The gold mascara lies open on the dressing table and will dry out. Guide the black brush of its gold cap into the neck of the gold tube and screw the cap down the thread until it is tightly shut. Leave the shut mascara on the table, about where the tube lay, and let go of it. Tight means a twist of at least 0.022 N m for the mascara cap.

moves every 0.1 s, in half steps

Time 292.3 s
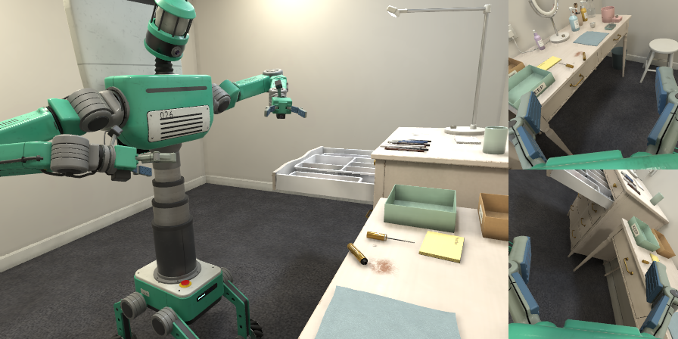C514 R438550464573529562568460438116e315537442 L525528553508523403401493490116e520497688

R499498501 L499498501
B503499500
B510496500
B521491500
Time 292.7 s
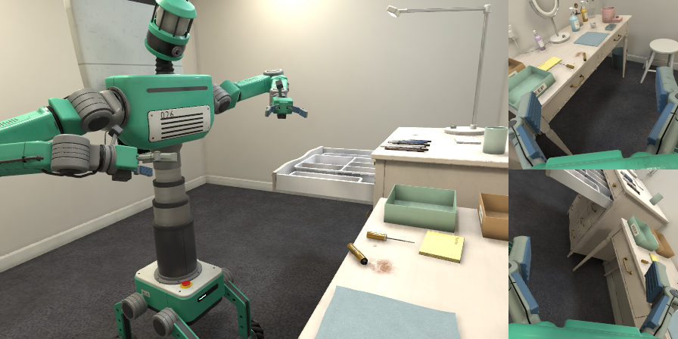C514 R440550462573529562568460438116e316537441 L527528552508522403401493490116e521497687

B531486500
B541482500
B549479500
R497498497 B556477500
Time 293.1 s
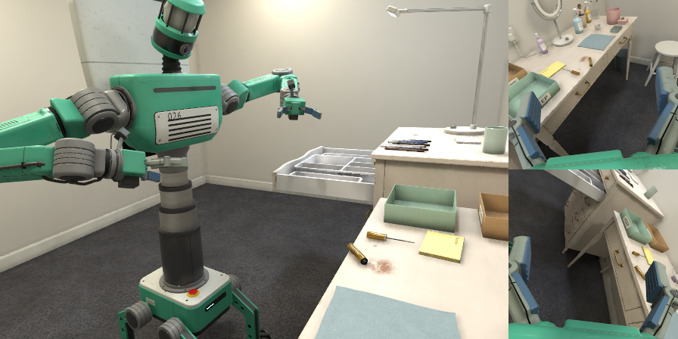C514 R450550446573529562568460438116e325537426 L537528535508523403401492490116e531497672

B560475500
B564473500
L499496501 B565473500
B564473500
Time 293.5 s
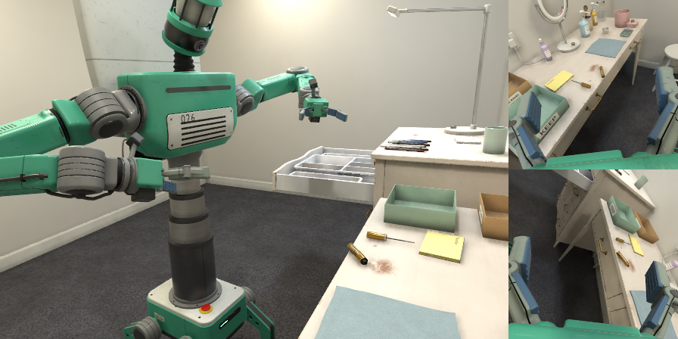C514 R466550422573529562568461438116e341537403 L553528511508523403401492490116e546497649

B561474500
B557476500
B550479500
B543482500
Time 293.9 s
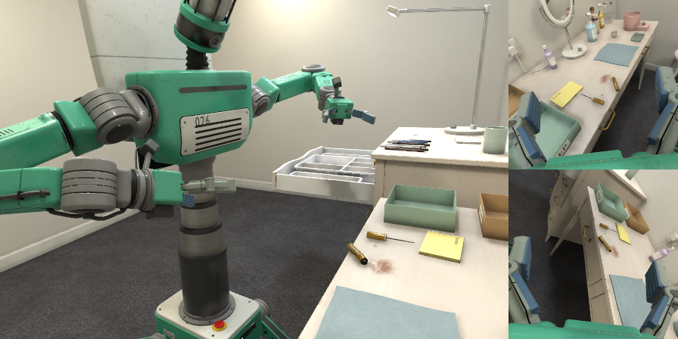C514 R480550401573529562568461438116e355537381 L567528490508523403401492490116e560497628

B534486500
B524490500
B513495500
hold
